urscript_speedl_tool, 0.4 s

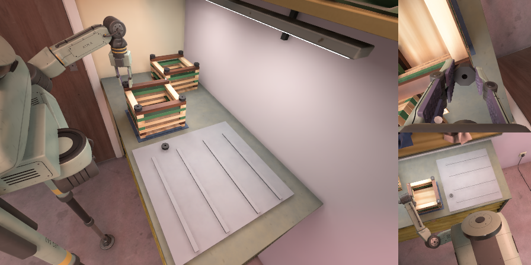R -318 483 826, 0 100 0, -99 0 -12, 32. Base. Camera 674, 7 69 72, 100 -10 0

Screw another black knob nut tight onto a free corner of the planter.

speedl(in_tool([0.000, 0.000, 0.000, 0.00, 0.00, 1.31]), a=5)
rq_move(163)
set_base([0.000, 0.000, 0.000])
